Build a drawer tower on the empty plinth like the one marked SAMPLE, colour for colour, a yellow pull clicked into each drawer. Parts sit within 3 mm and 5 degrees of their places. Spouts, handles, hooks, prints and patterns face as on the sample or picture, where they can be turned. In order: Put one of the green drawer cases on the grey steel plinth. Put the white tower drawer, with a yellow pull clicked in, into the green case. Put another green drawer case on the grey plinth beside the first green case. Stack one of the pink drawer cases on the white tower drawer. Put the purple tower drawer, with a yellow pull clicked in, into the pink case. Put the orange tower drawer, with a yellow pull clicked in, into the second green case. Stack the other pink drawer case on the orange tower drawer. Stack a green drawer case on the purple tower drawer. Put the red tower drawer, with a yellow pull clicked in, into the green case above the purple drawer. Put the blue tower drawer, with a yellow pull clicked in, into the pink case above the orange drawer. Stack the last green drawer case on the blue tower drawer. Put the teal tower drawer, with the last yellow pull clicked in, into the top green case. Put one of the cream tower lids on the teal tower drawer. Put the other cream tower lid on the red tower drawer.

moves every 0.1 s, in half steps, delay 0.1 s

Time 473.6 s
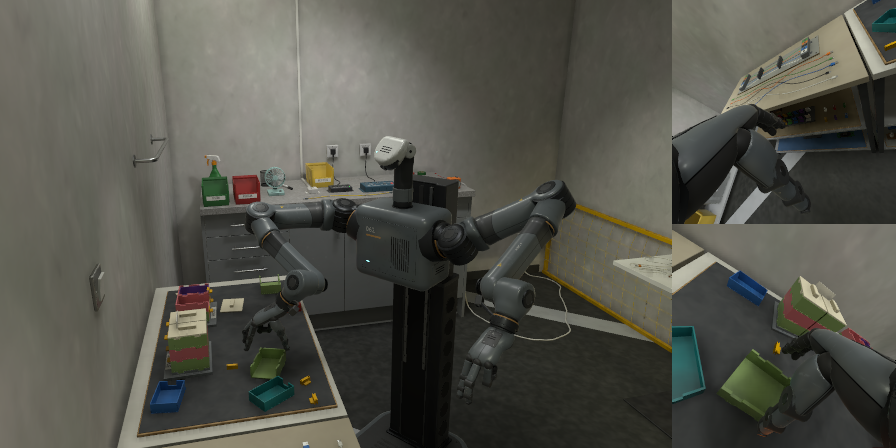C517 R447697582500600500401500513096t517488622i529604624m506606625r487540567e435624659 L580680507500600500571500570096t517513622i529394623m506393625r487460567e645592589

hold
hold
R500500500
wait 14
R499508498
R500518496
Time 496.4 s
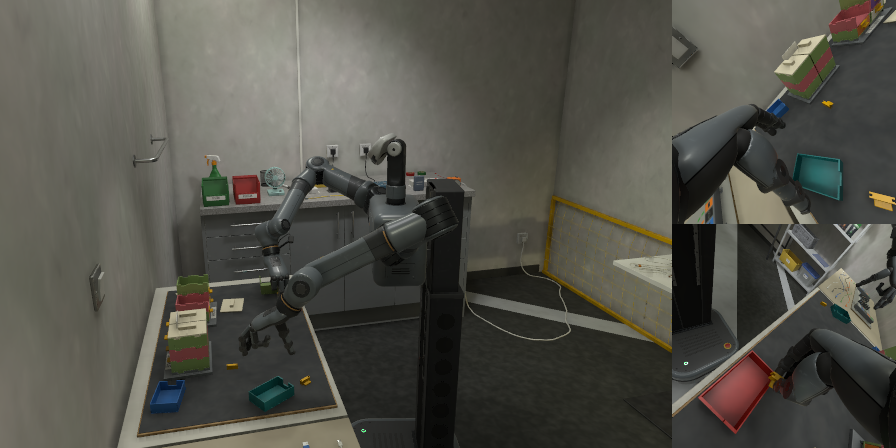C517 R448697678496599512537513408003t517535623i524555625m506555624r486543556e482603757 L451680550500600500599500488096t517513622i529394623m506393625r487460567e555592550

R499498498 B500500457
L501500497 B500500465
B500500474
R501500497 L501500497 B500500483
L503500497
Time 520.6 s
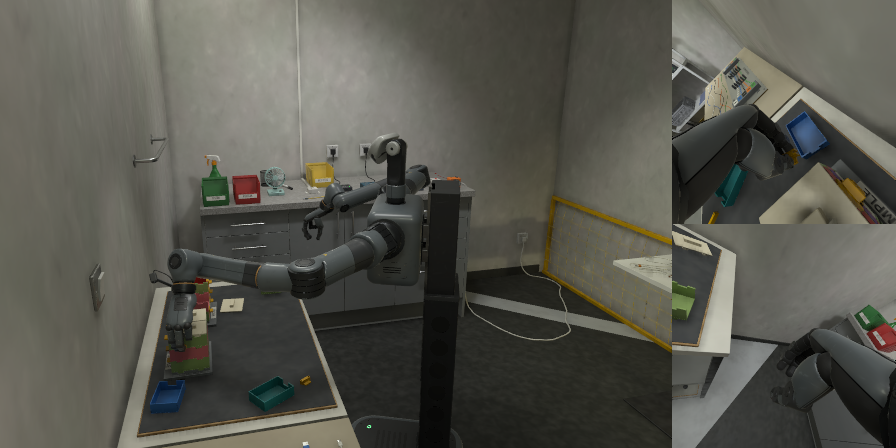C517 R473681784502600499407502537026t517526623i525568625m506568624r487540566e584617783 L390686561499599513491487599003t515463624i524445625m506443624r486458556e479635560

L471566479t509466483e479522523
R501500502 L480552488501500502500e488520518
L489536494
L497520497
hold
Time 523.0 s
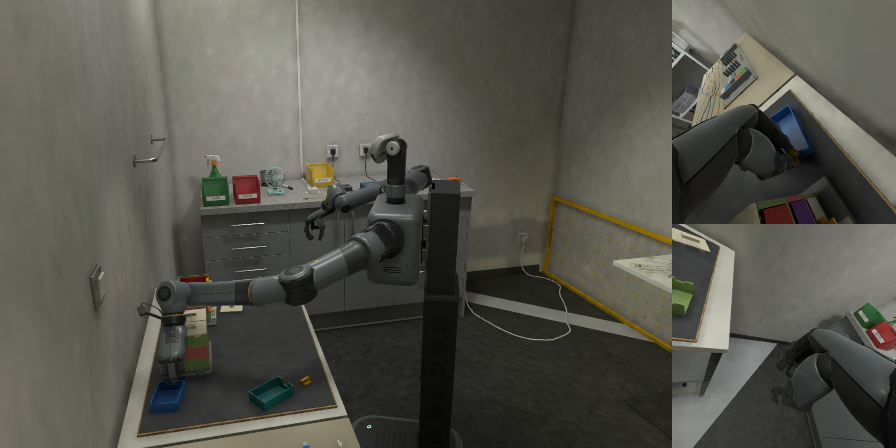C517 R474682785502600499407502537026t517526623i525568625m506568624r487540566e585617782 L385706556499599512481488597003t516463624i524445625m506443624r486458556e472644569

hold
hold
hold
L500504500
L500510500
L500512500
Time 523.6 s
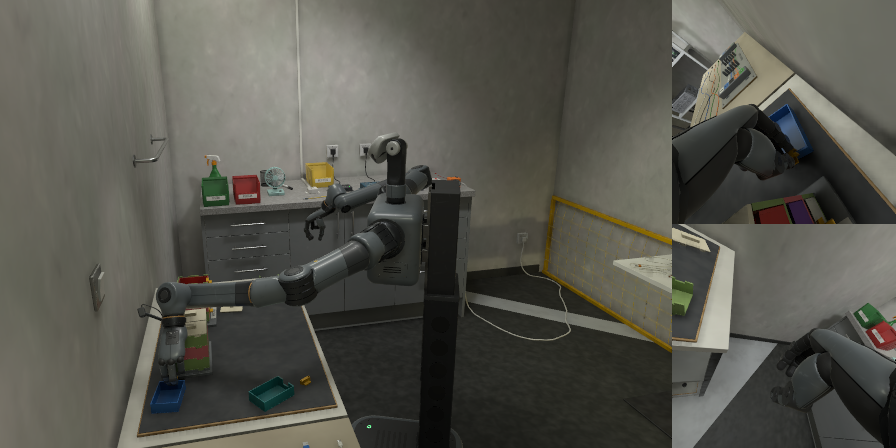C517 R474682785502600499407502537026t517526623i525568625m506568624r487540566e585617782 L385707556499599512481488597003t516463624i524445625m506443624r486458556e472645569

L500512500
L500510500
L500512500
hold
hold
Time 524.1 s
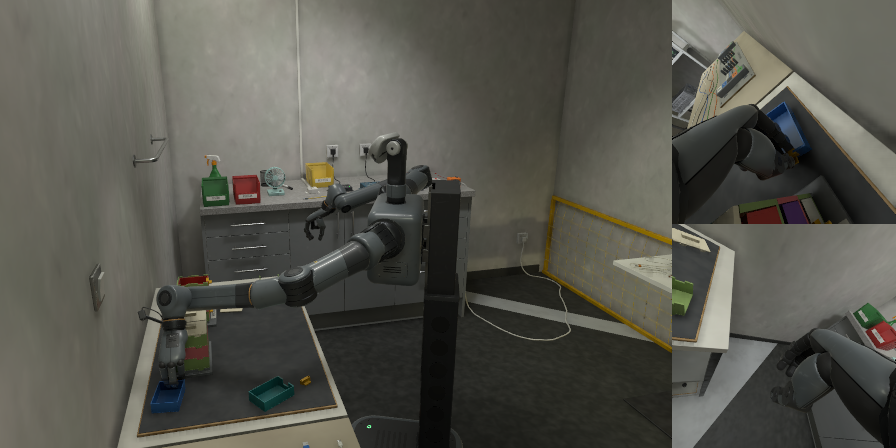C517 R474682785502600499407502537026t517526623i525568625m506568624r487540566e585617782 L385709556498599512481488597003t516463624i524445625m506443624r486458556e472646570

hold
L502496499
L502480499
L500454500
L500430504
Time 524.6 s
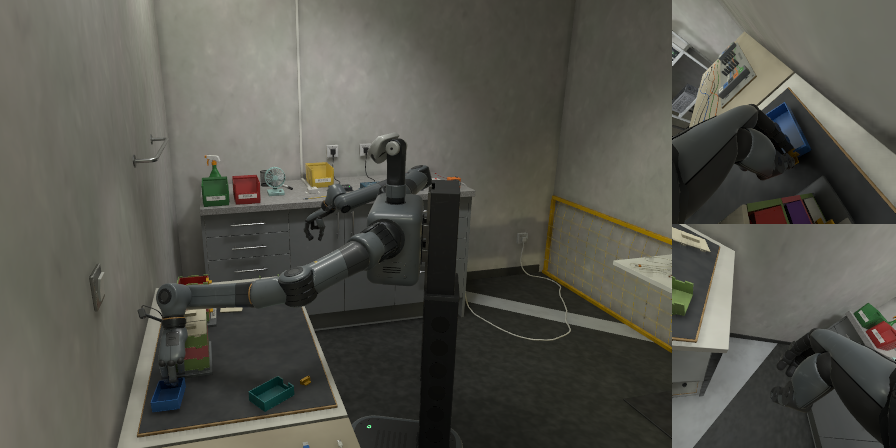C517 R474682785502600499407502537026t517526623i525568625m506568624r487540566e585617782 L385706556499599512481488597003t517463624i524445625m506443624r486458556e472645569

L501410513500504500500i499518492m500513494
L502402521500508500500e501456487
L503402529498512501500
L501402536498516501500
L503404546498520501500
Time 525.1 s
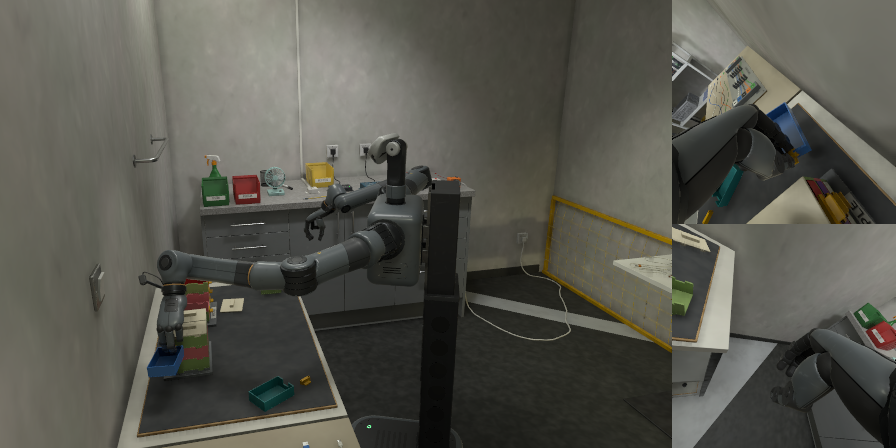C517 R474682785502600499407502537026t517526623i525568625m506568624r487540566e585617782 L385682561499599511488489599003t517463624i524445625m506443624r486458556e473636566

L502410555498522501500
L502426566499528503500
L502442577499532503500
L503464580499534503500
L503480585499536503500e497494503
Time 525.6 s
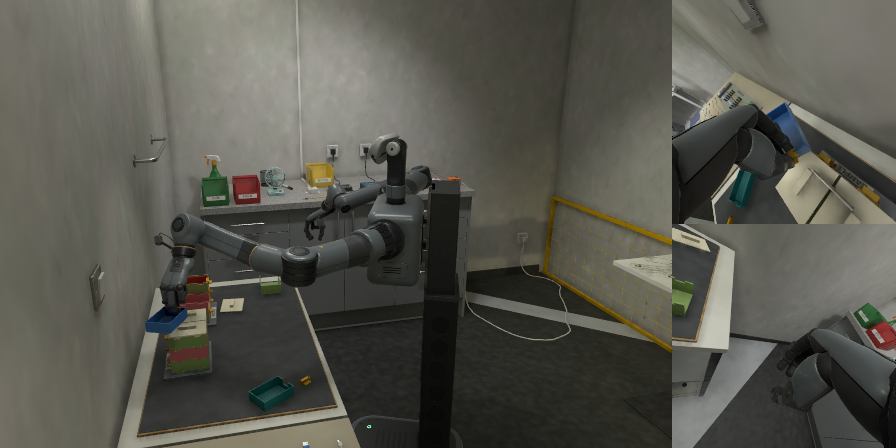C517 R474682785502600499407502537026t517526623i525568625m506568624r487540566e585617782 L386662578499600510513490599003t517463624i524445625m506443624r486458556e473629565

L501490585499536503500e495496504
L502494587500536504500e494498507
L504496587500536504500e493502509
L503498585500536504500e491504510
L503502585501536504500e489504511
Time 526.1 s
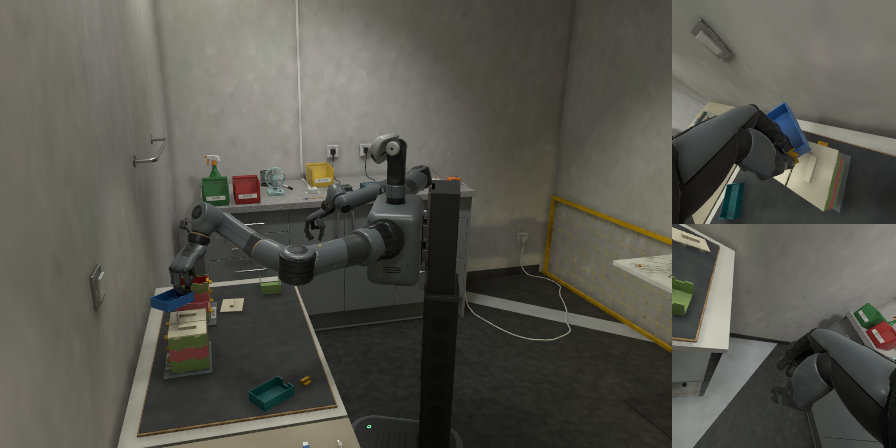C517 R474682785502600499407502537026t517526623i525568625m506568624r487540566e585617782 L387660601499600509546493589003t517463624i524445625m506443624r486458556e472629567

L503506585501536504500
L501510585501536504500
L501516585501536504500
L503522585501536504500
L503528585501536504500
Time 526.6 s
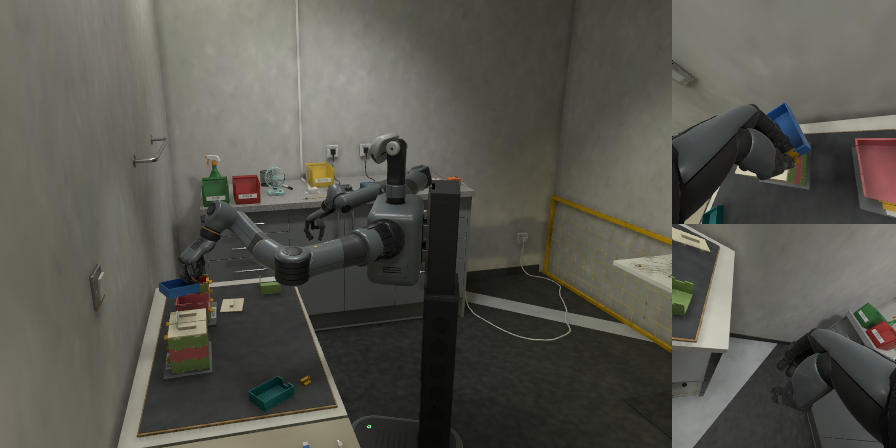C517 R474682785502600499407502537026t517526623i525568625m506568624r487540566e585617782 L387663624499599510573494568003t517463624i524445625m506443624r486458556e469631571

L503530585501536504500
L503534585501536504500e487516522
L501536581503534503500e487512522
L501538575503532503500
L503540557503526503500
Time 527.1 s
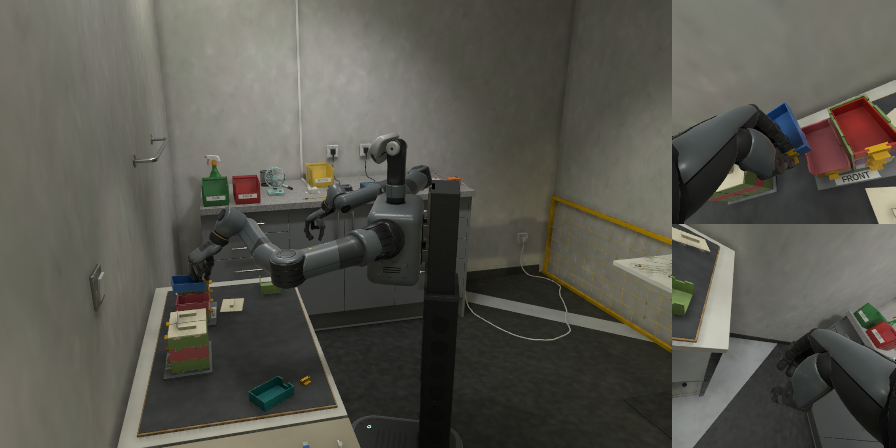C517 R474682785502600499407502537026t517526623i525568625m506568624r487540566e585617782 L388671647500599511591495542003t517463624i524445625m506443624r486458556e465635577

L503540540501518504500
L502536521501508502500
L501530508
L499518503502502499500
hold
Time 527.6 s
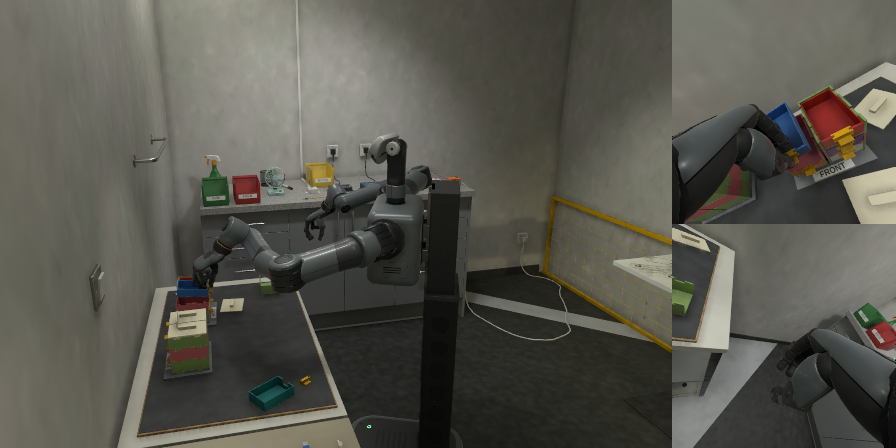C517 R474682785502600499407502537026t517526623i525568625m506568624r487540566e585617782 L388681655500599512595496531003t517463624i524445625m506443624r486458556e464640581

hold
hold
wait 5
L500510504500502500500
L499518509501506497500
L499522509
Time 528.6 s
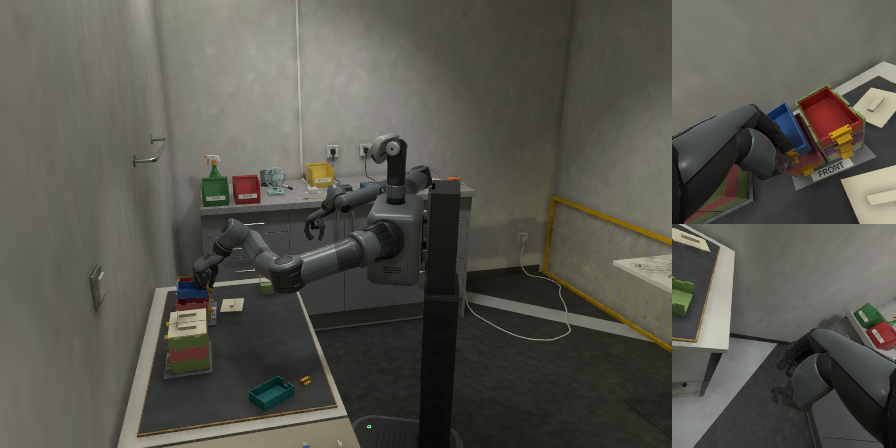C517 R474682785502600499407502537026t517526623i525568625m506568624r487540566e585617782 L388683655501599513596496529003t517463624i524445625m506443624r486458556e464641581

L499518503
L501512497
L502504493498500501500
L502502495493500498500
L501504502488500496500
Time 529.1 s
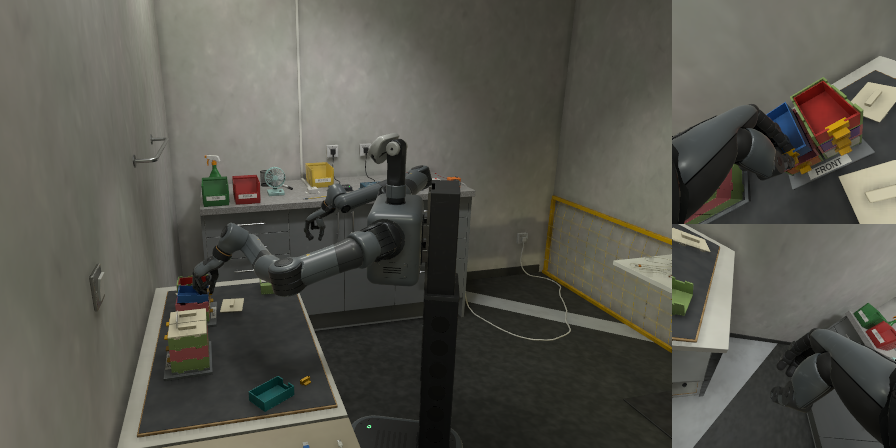C517 R474682785502600499407502537026t517526623i525568625m506568624r487540566e585617782 L388686655502599512596495528003t516463624i524445625m506443624r486458556e464643581

L499506509486500497500
L501506508484498498500
L511504506
L519502504
L515502501
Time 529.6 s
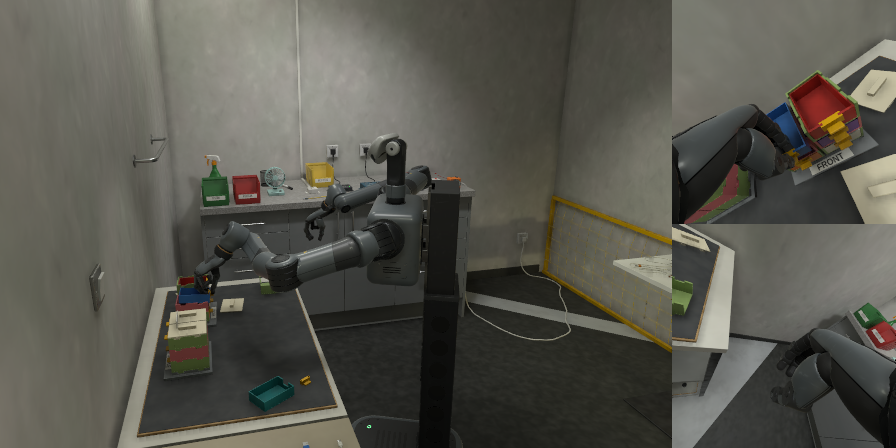C517 R474682785502600499407502537026t517526623i525568625m506568624r487540566e585617782 L389687657504600502596496529003t516463624i524445625m506443624r486458556e462642586

hold
L500498500
hold
hold
hold
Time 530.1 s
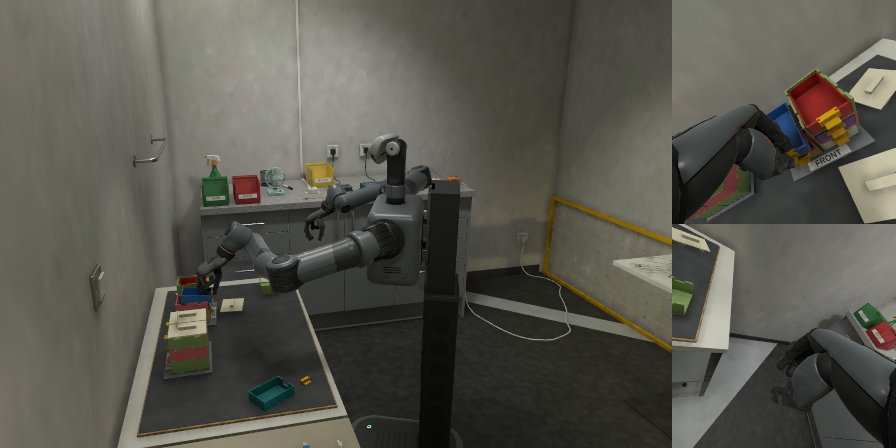C517 R474682785502600499407502537026t517526623i525568625m506568624r487540566e585617782 L391688657504600502596496529003t516463624i524445625m506443624r486458556e462643585

hold
hold
L500506500
L499510498502500499500
L499512498501500497500
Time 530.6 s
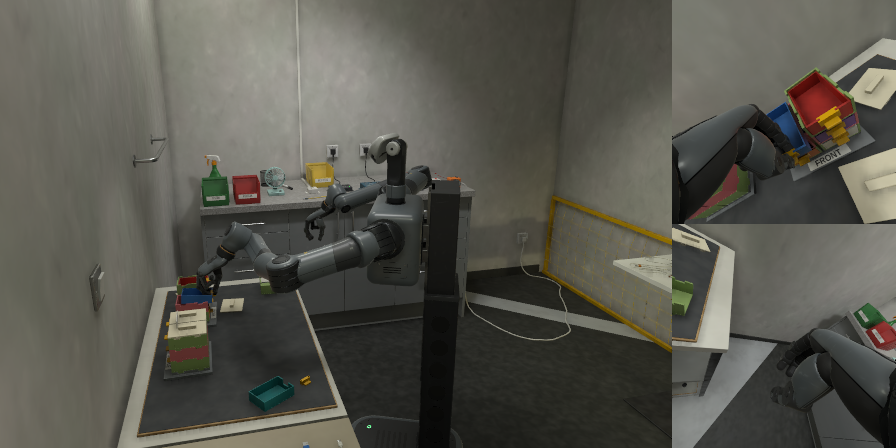C517 R474682785502600499407502537026t517526623i525568625m506568624r487540566e585617782 L391688657504600502596496529003t516463624i524445625m506443624r486458556e462643585

L497510497501500497500
L495510498502500495500
L493510498502500493500e496492506
L493508498502500493500e495494508
L493506498
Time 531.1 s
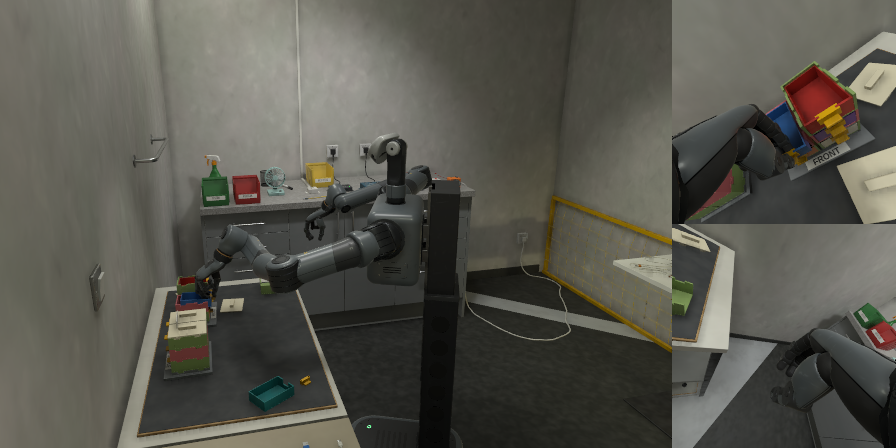C517 R474682785502600499407502537026t517526623i525568625m506568624r487540566e585617782 L389691656509600503595491529003t516463624i524445625m506443624r486458556e462643586

L492508497501500497500
L490508497
L490506497499500498500
L490506497
L493506498
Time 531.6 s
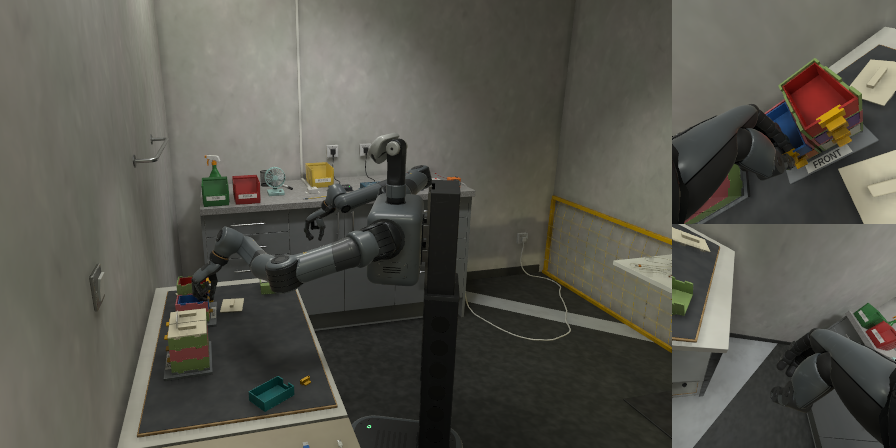C517 R474682785502600499407502537026t517526623i525568625m506568624r487540566e585617782 L387693656511599504595488529003t516463624i524445625m506443624r486458556e461643587

hold
hold
L502498499t506469486i499516493m500512494
Lt503485495i499507497m500505497
L500498500t500501500i500499500m500499500
Lt500501500
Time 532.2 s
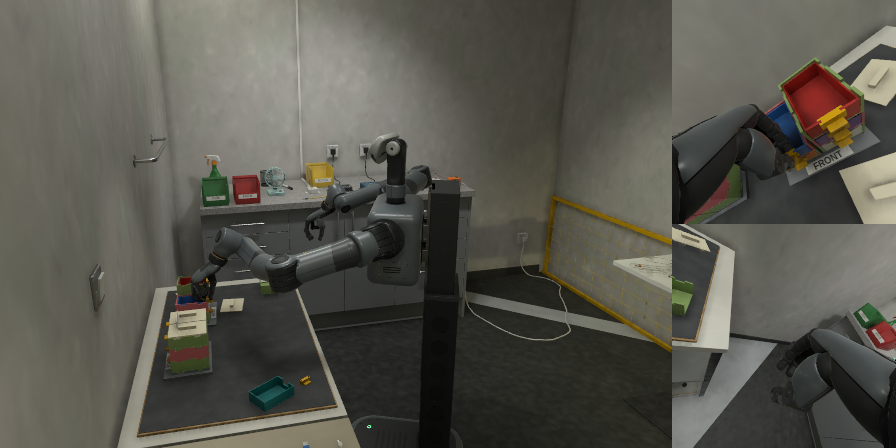C517 R474682785502600499407502537026t517526623i525568625m506568624r487540566e585617782 L387694656511599504595488529004t516464624i524444625m506442624r486458556e461644588

Lt500502500i500499500m500499500
Lt500502500i500498500m500498500
Lt501503500i500496500m500496500
Lt501508500i501491500m500492500r500501504
Lt501506500m500494500r500502506
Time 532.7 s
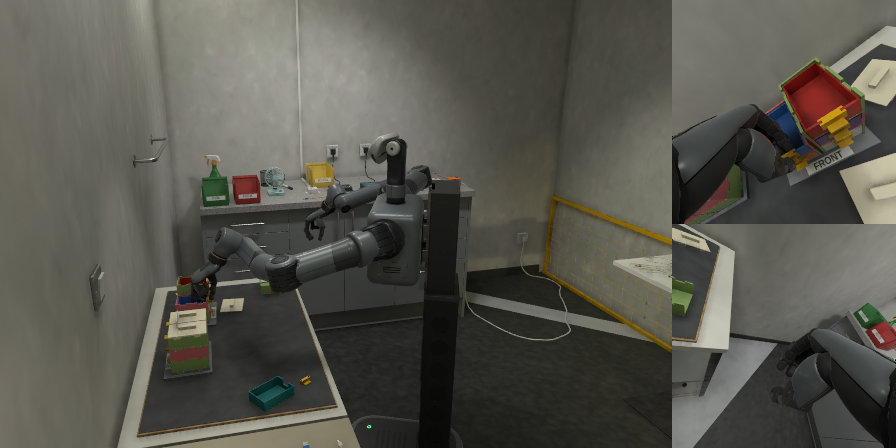C517 R474682785502600499407502537026t517526623i525568625m506568624r487540566e585617782 L387693656511599504595488529012t516468624i525440625m506438625r486458556e461644588

Lm500497500r500502508
hold
Lr500500504
hold
hold
Lr500500501
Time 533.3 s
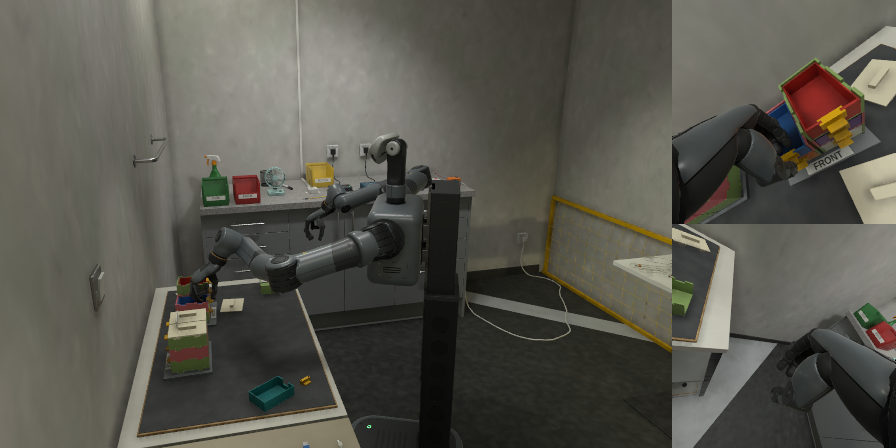C517 R474682785502600499407502537026t517526623i525568625m506568624r487540566e585617782 L387693656511599504595488529023t517473624i525433625m506434625r487460566e461644588

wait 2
L500486500
L502470499
L507452506
L515442518m500499500
L529438536
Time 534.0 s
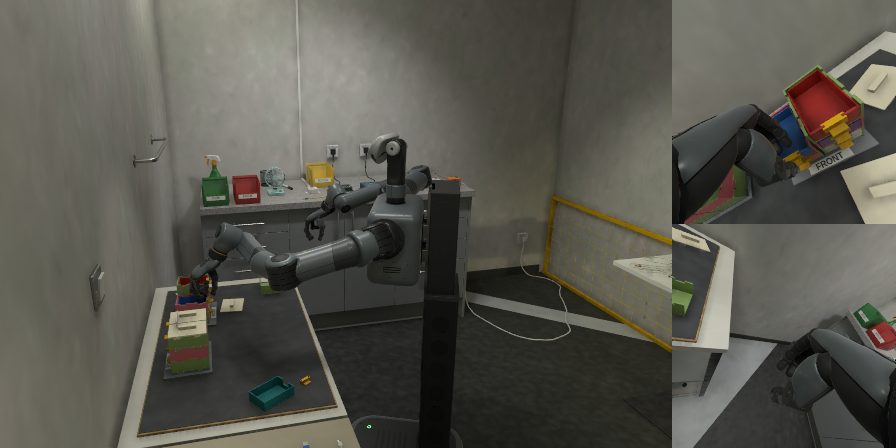C517 R474682785502600499407502537026t517526623i525568625m506568624r487540566e585617782 L387688656511599504595488529023t517473624i525433625m506434625r487460567e461642588

L544448552499502503500e490480519
L555470569e489490528
L562494577499504503500e488502537
L565510580497504503500e489510543
L566518582498504505500e489512549
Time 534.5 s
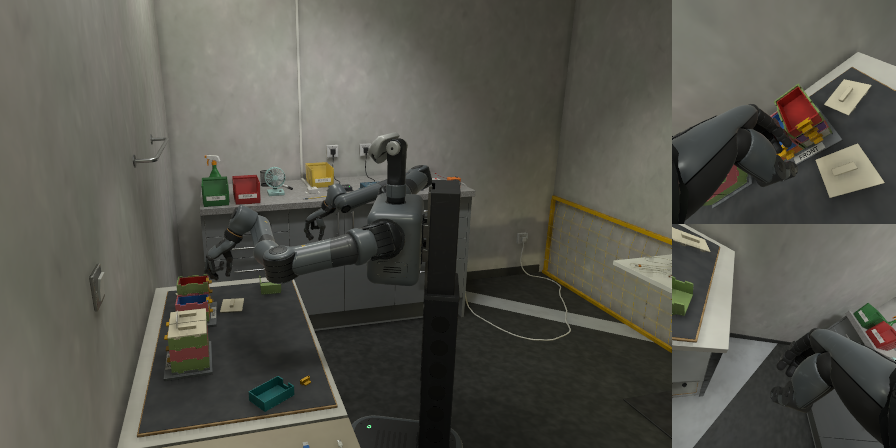C517 R474682785502600499407502537026t517526623i525568625m506568624r487540566e585617782 L399678671509600503596491527023t517473624i525433625m506433625r487460567e458639594

L567524584500504504500e491514553
L567526584500504504500
L566528582
L566530582499502503500
L565532580500504504500
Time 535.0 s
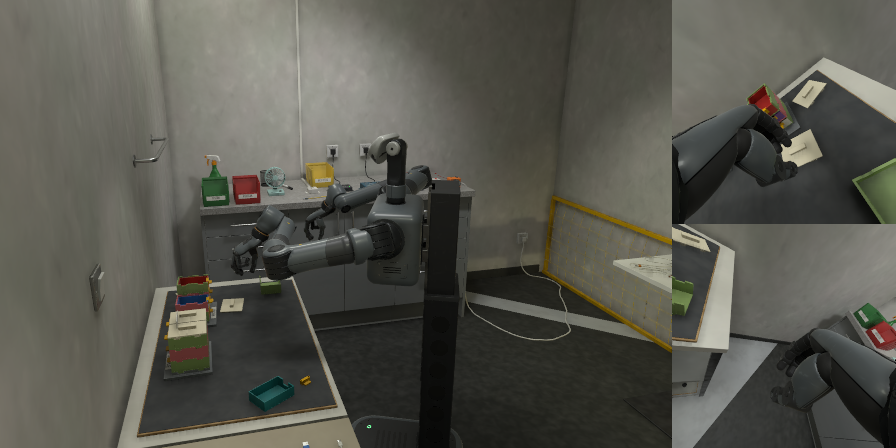C517 R474682785502600499407502537026t517526623i525568625m506568624r487540566e585617782 L417684693505600501597495524023t517473624i525433625m506433625r487460567e456643609

L566534582500504504500e506514571
L565534578500504504500e509512574
L561534573e514514570
L550534562499502503500e516514563
L540530549499502503500e514510548
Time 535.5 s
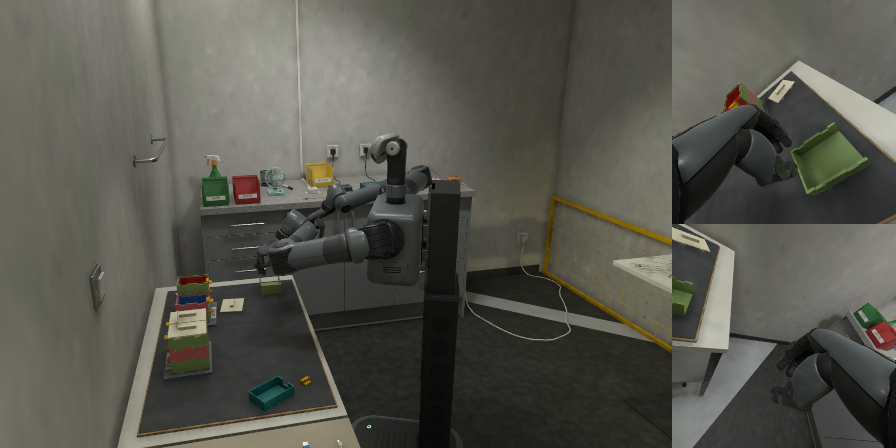C517 R474682785502600499407502537026t517526623i525568625m506568624r487540566e585617782 L434693714501600500598499521023t517473624i525433625m506433625r487460567e458647628

L528524534501502502500e508496531
L519518522e502484523
L509510512e500486511
hold
hold
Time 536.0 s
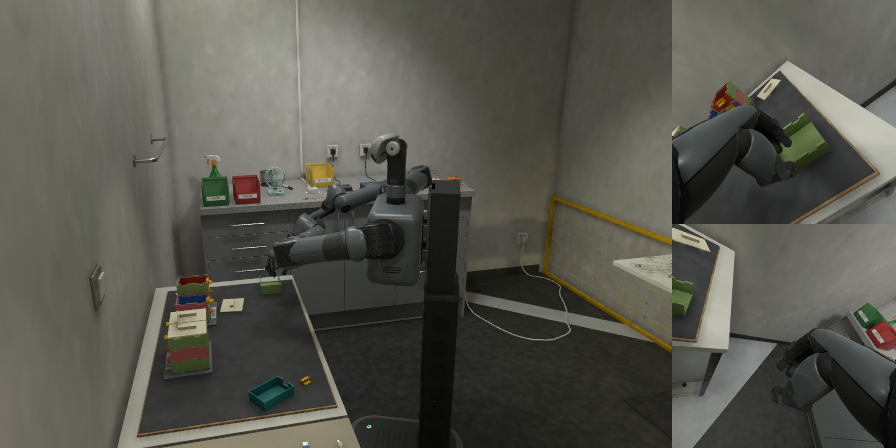C517 R474682785502600499407502537026t517526623i525568625m506568624r487540566e585617782 L441698723500600500598501520023t517473624i525433625m506433625r487460567e460646637

L499500498
hold
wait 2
L501510497500502500500
L501520497
L499528498
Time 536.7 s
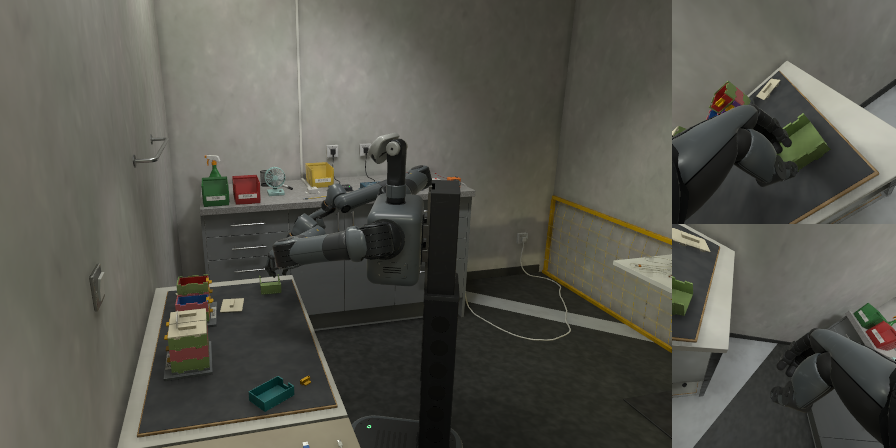C517 R474682785502600499407502537026t517526623i525568625m506568624r487540566e585617782 L441699723500600500598500520023t517473624i525433625m506433625r487460567e460646636

L499530498
L499528498
L500526500t500496500i500505500m500503500
L500520500t500494500i499507500m500505500
L500514500t500494500i499507500m500505500
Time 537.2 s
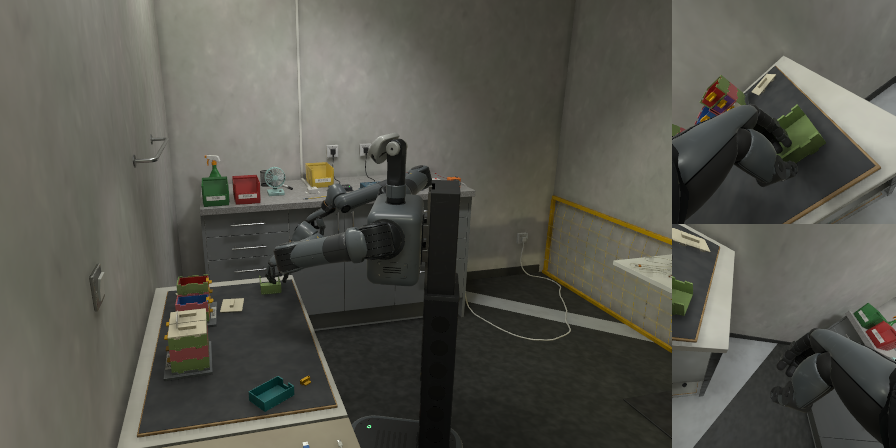C517 R474682785502600499407502537026t517526623i525568625m506568624r487540566e585617782 L441707722500600500598500520022t517472624i525434625m506433625r487460567e461650636

Lt500494500i499508499m500505500
Lt500494500i499507499m500505500
Lt500494500i499507500m500505500
Lt500494500m500505500
Lt500499500i500500499m500505500
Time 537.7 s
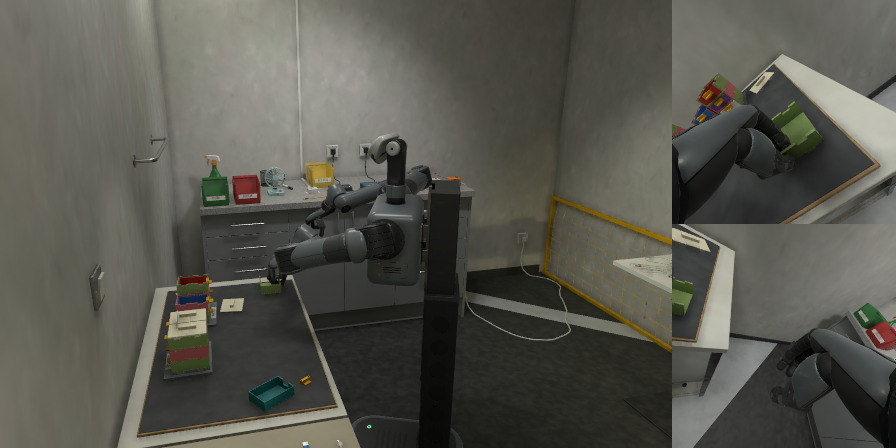C517 R474682785502600499407502537026t517526623i525568625m506568624r487540566e585617782 L441709722500600500598500519004t517464624i524445625m506442625r487460567e461651636

Lt500500499m500505500
Lt501490497i499507498m500503499
Lt502476491i499514496m500507495r500500497
Lt504466484i498519493m500512492
Lt505464482i498520491m500514491r500500497
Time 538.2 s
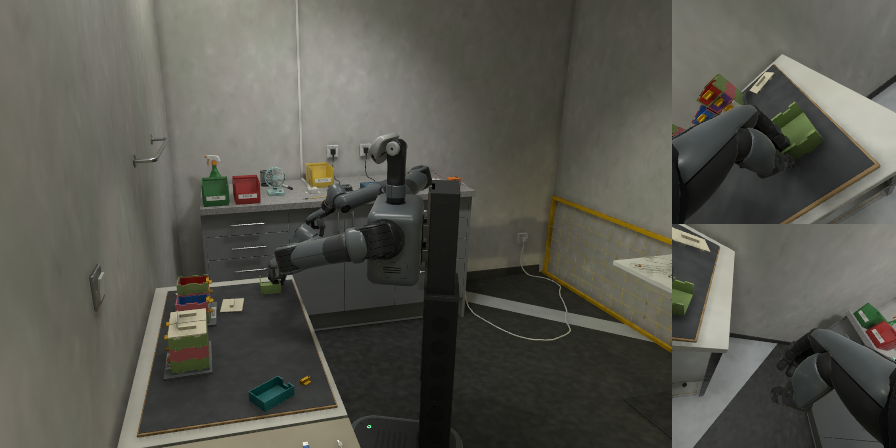C517 R474682785502600499407502537026t517526623i525568625m506568624r487540566e585617782 L441708722500600500598500519000t517462624i524447626m506446625r487460566e461651636

Li498520491m500514492r500500497
Lt506466483r500500497
L500498500r500500497
L500488500
L500472500r500500497
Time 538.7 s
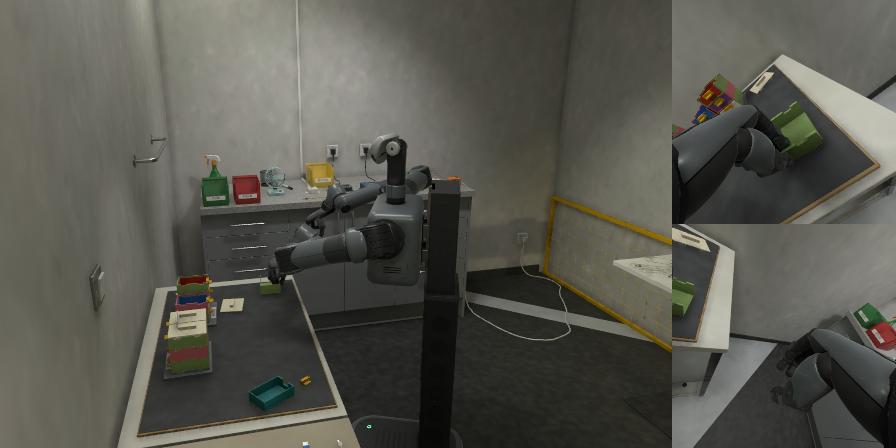C517 R474682785502600499407502537026t517526623i525568625m506568624r487540566e585617782 L441708722500600500598500519000t516461624i524447625m506446624r487460561e461651636

L499452498500502500500e491474493
L498434494500504500500e487466490
L487426484500508500500t507466483i498521490r500499499e484464474
L478426472501516502500
L466436455499524503500
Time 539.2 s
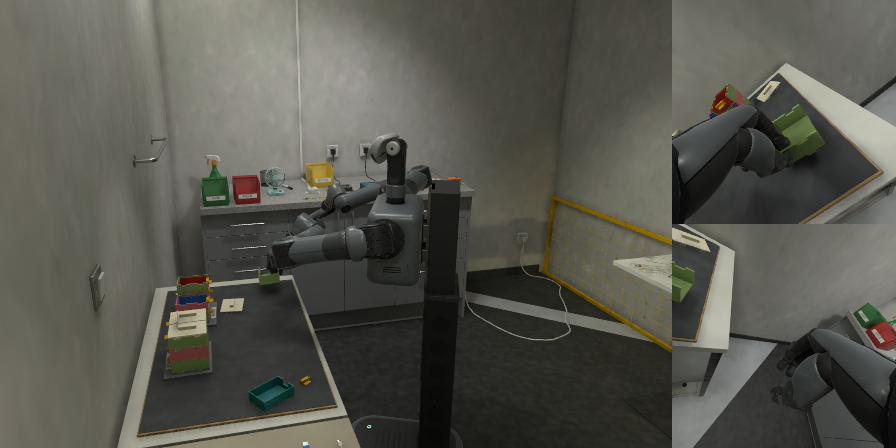C517 R474682785502600499407502537026t517526623i525568625m506568624r487540566e585617782 L440695721500600500599500516000t516461624i524447626m506446624r487459558e459644633

L455446445499530503500r500499499
L450454438500532504500
L449458434500534504500e495472403
L449460436500536504500e502472405
L449460436501536504500e509474406
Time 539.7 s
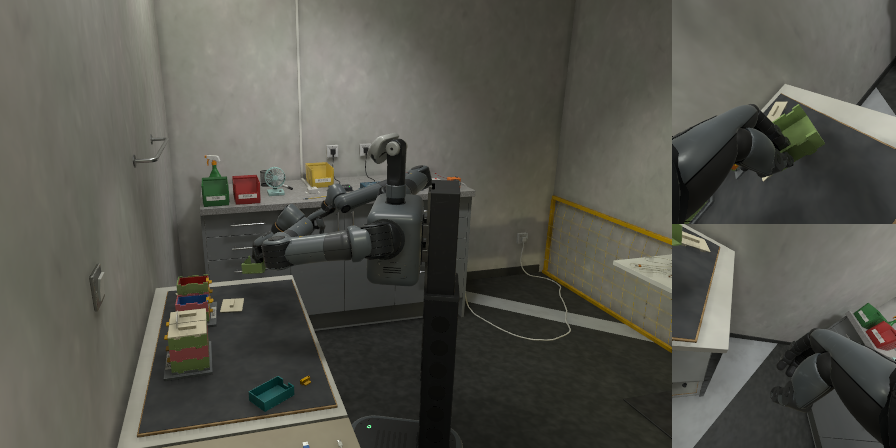C517 R474682785502600499407502537026t517526623i525568625m506568624r487540566e585617782 L428681707496600500599504489000t516461624i524447625m506446624r487458557e455637612

L449464434501536504500e516476408
L446462433501536504500
L447466435501534502500
L448468437501534504500
L448472437501536504500
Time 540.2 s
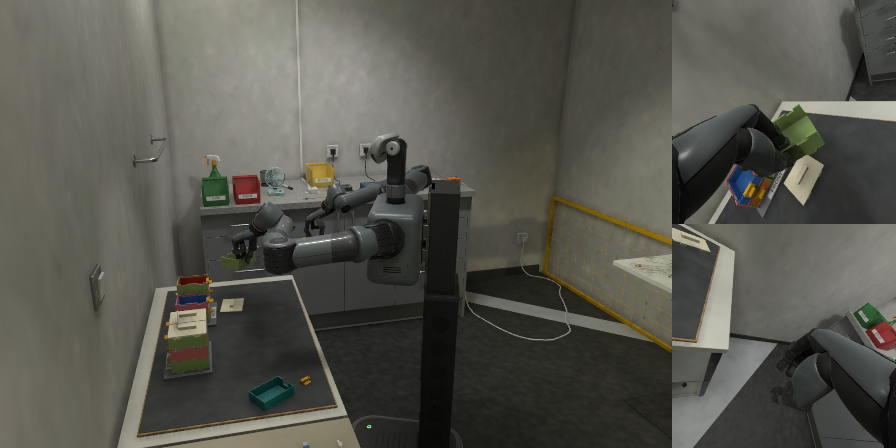C517 R474682785502600499407502537026t517526623i525568625m506568624r487540566e585617782 L414671689494600503590507457000t516461624i524447625m506446624r487458557e459630588

L449476434501536504500
L449488434501534504500
L447498435501534504500
L447504435501536502500
L447506435503536501500i498522490m500513493r500499500
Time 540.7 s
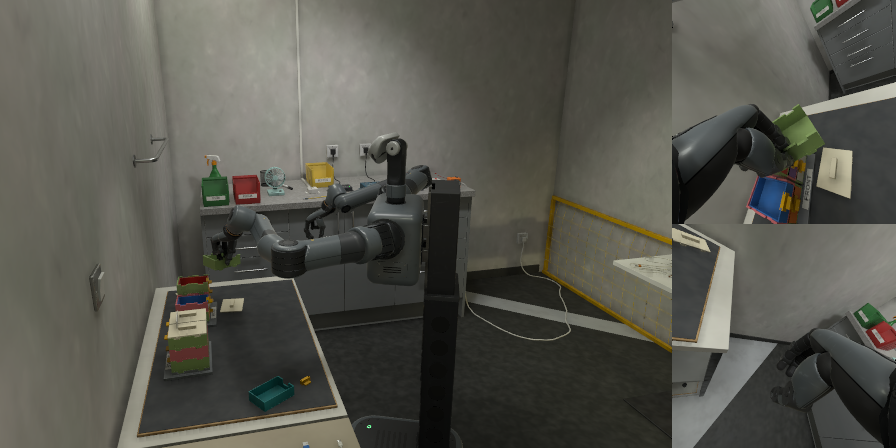C517 R474682785502600499407502537026t517526623i525568625m506568624r487540566e585617782 L399667672492599507571511431000t516461624i524447625m506446624r487458557e467627574

L447506435503536503500
L447508435503536503500
L447510435503536501500
L448512437503536501500
L450518438503536503500t508466483i498522489
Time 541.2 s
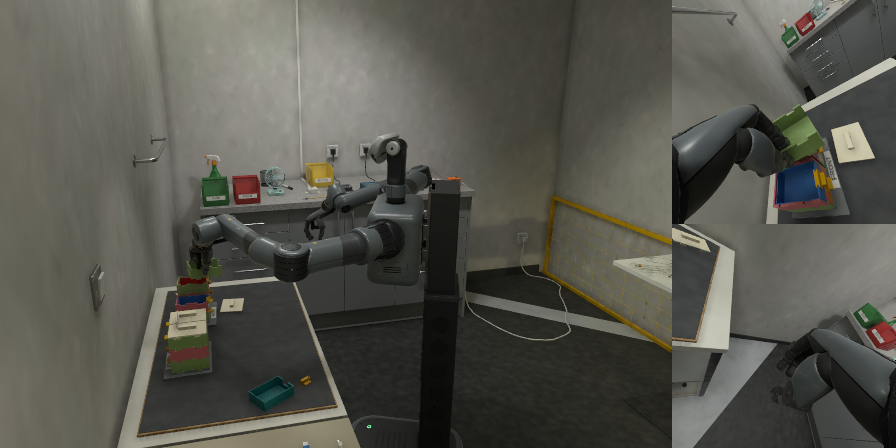C517 R474682785502600499407502537026t517526623i525568625m506568624r487540566e585617782 L385669655494599513545514412000t516461624i524447626m506446624r486457557e467629573

L454526443503532503500
L464534456501524502500
L476540471500516500500e482510537
L488536485500508500500
L495530493499504503500
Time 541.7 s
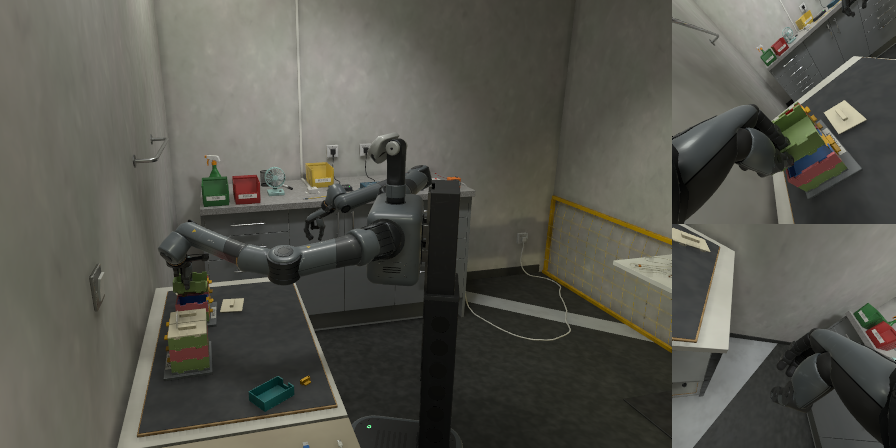C517 R474682785502600499407502537026t517526623i525568625m506568624r487540566e585617782 L374677642497599517521517404000t516461624i524447625m506446624r486457557e462634583

L499518498
L501504497500500500500
hold
L500498500
hold
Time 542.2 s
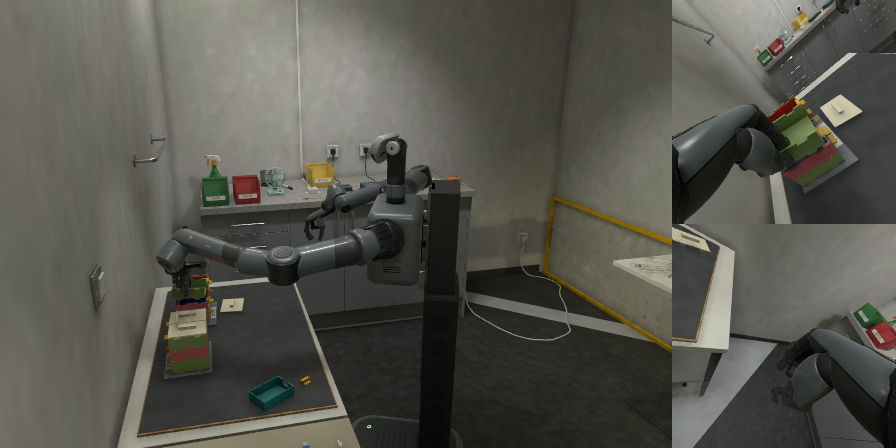C517 R474682785502600499407502537026t517526623i525568625m506568624r487540566e585617782 L374681641497599517520517403000t516461624i524447625m506446624r486457557e461636584

hold
hold
Lt508467484i498523489
hold
hold
L502506506499498498500
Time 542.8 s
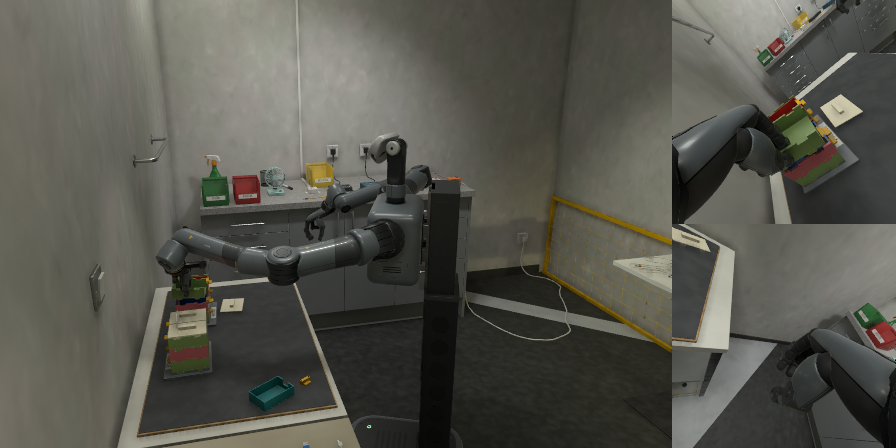C517 R474682785502600499407502537026t517526623i525568625m506568624r487540566e585617782 L374681641497599516520517403000t517461624i524447626m506446624r486457557e461636584

L504512509498496494500
L505516513497494493500
L503514514497494493500
L503512507
L501508502
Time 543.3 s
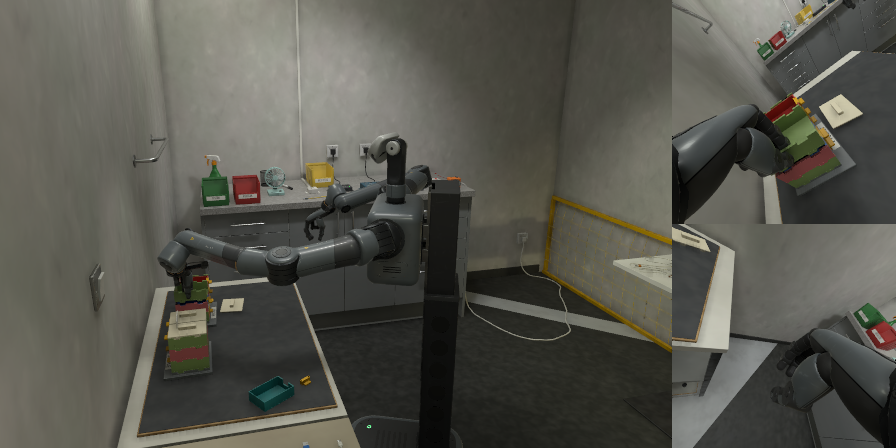C517 R474682785502600499407502537026t517526623i525568625m506568624r487540566e585617782 L375684644501599514524514404000t517461624i524447626m506446624r486457557e461637586

L500508500
L500508500t507467484i498524488m500512493
L500506500
L500506500
L500504500498500501500
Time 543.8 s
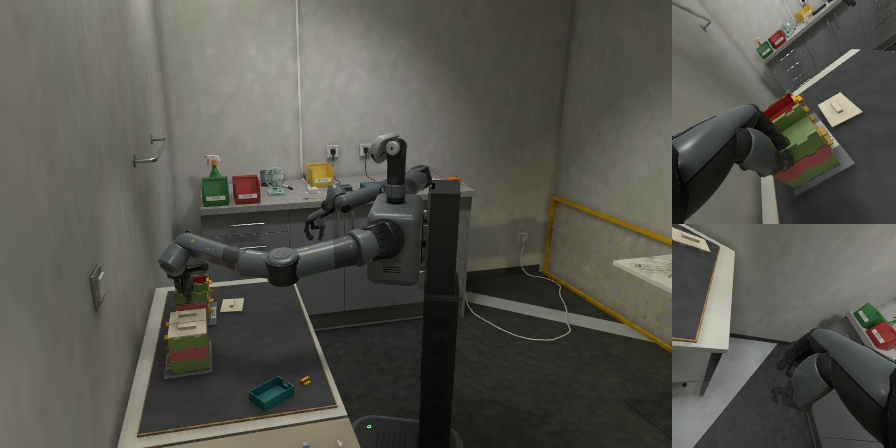C517 R474682785502600499407502537026t517526623i525568625m506568624r487540566e585617782 L375686644501599514524514404000t517461624i524447626m506446624r486457557e461638586

L500502500496500500500
hold
hold
L500500500
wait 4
Lt504483494i499513495m500506497
L500498500t500499500i500501500m500501500
Lt500501500i500499500m500499500
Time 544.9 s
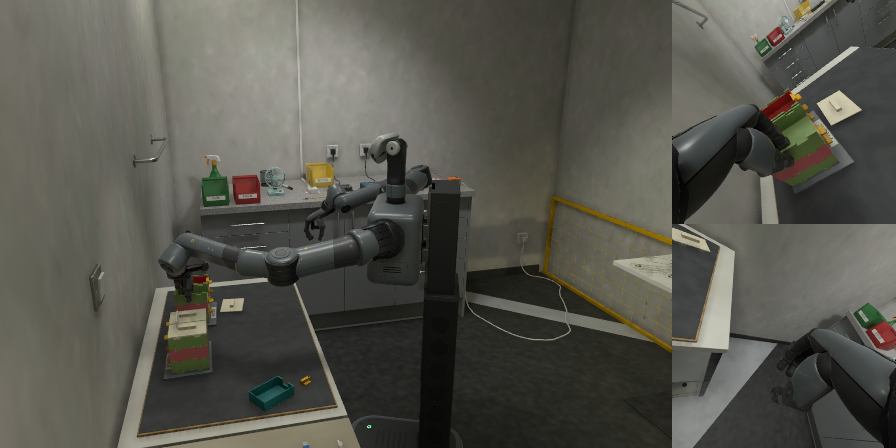C517 R474682785502600499407502537026t517526623i525568625m506568624r487540566e585617782 L375687644501599512524512404000t517461624i524447626m506445624r486457557e460638587

Lt500501500i500497500m500498500
Lt500501499i500498499m500498499
Lt501501499i500495500m500497499
Lt501507499i501490498m500492500r500501504
Lt501509499i501485498r500501505
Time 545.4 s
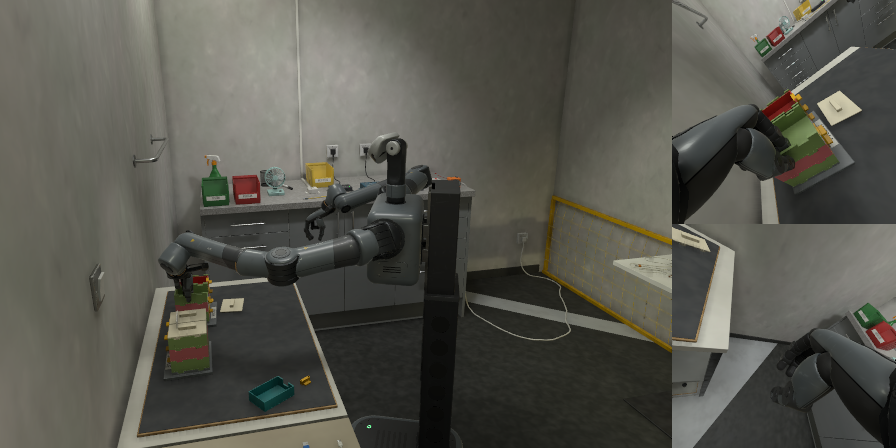C517 R474682785502600499407502537026t517526623i525568625m506568624r487540566e585617782 L374687644502599512524512404005t517465624i524445626m506442624r486457557e460638587

Lt500506500i501492497m500495501r500501505
Lt500502500i500496499r500501505
Lt500499500i500501501r500501504
Lr500501504
hold
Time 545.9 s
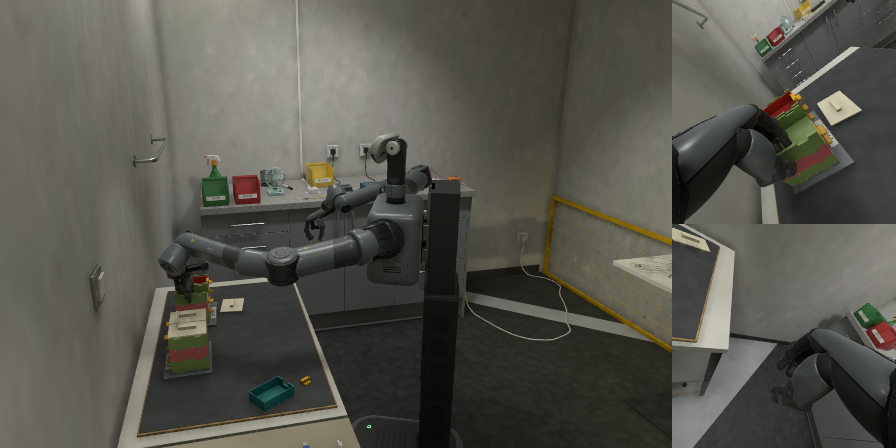C517 R474682785502600499407502537026t517526623i525568625m506568624r487540566e585617782 L374687644502599512524512404019t517471623i525435625m506436625r487459565e460638587

hold
R500490500
R500478500
R500466500e507518497
R500458500e510532498
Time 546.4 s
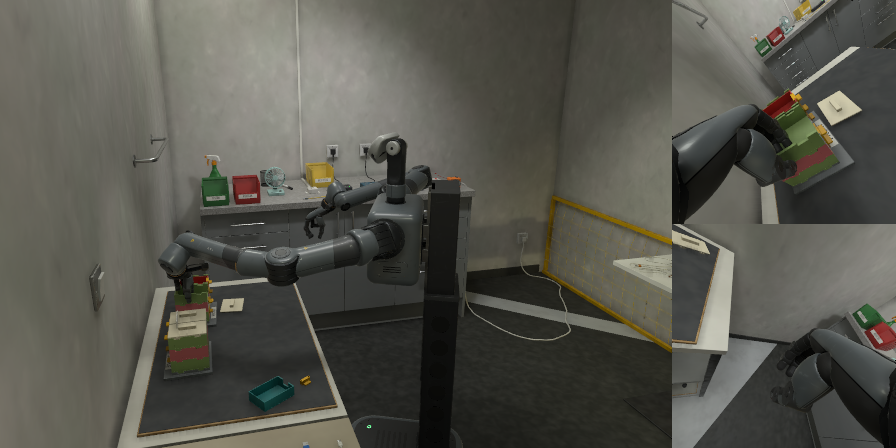C517 R474679785502600499407502537026t517526623i525568625m506568624r487540566e586617782 L374687644502599512524512404019t517471623i525436625m506436625r487460567e460638587

R501464497e506534500
R499474498e498520501
R500488500
hold
hold
